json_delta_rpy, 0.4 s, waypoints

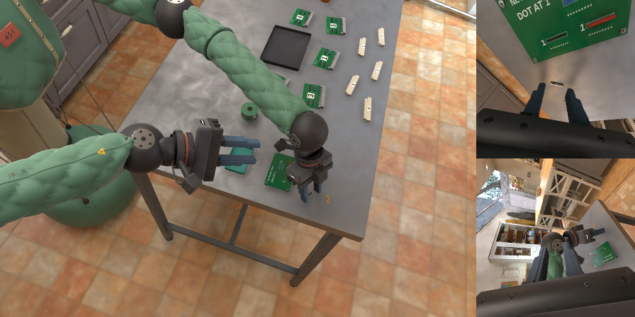R 873 -343 268, 90 33 -29, -9 -51 -86, 26. L 1039 -286 22, 25 -24 -94, 68 73 0, 36. Camera 896 -697 830, -7 51 -86, 98 17 2

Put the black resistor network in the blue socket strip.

{"right": {"position": {"x": 0.8, "y": 0.5, "z": 0.2}, "rotation": {"roll": 0.0, "pitch": 0.7, "yaw": 0.2}}, "left": {"position": {"x": 0.0, "y": 0.1, "z": -8.0}, "rotation": {"roll": 0.0, "pitch": -0.1, "yaw": 0.1}}}
